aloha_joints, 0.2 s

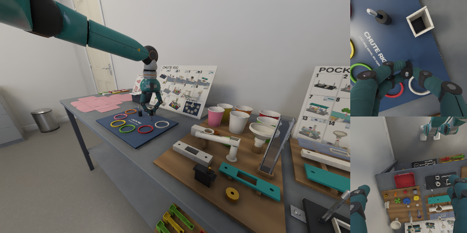R joints 99 103 -55 124 124 -106 -39, 285 -332 370, 0 0 -100, 0 100 0, 126, tips 0 -75 146, 12 74 147, -12 74 147. L joints 62 81 -66 74 -86 77 -17, 460 528 69, -4 2 -100, 92 -39 -4, 8, tips 0 13 145, 12 -13 146, -12 -12 146. Torso joints 481. Base. Head 46 24. Camera 172 66 271, 64 66 -41, 72 -70 0
[1.081, 1.413, -1.149, 1.283, -1.495, 1.347, -0.296, 0.06, 0.000, 0.013, 0.145, 0.012, -0.013, 0.146, -0.012, -0.012, 0.146, 1.722, 1.804, -0.953, 2.170, 2.169, -1.856, -0.679, 1.00, 0.000, -0.075, 0.146, 0.012, 0.074, 0.147, -0.012, 0.074, 0.147, 0.481, 0.000, 0.000, 0.000, 0.800, 0.419]

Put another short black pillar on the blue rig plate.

[1.074, 1.406, -1.151, 1.278, -1.498, 1.338, -0.297, 0.00, 0.000, 0.002, 0.140, 0.012, -0.003, 0.143, -0.012, -0.002, 0.143, 1.722, 1.804, -0.953, 2.170, 2.169, -1.856, -0.679, 1.00, 0.000, -0.075, 0.146, 0.012, 0.074, 0.147, -0.012, 0.074, 0.147, 0.481, 0.000, 0.000, 0.000, 0.800, 0.419]
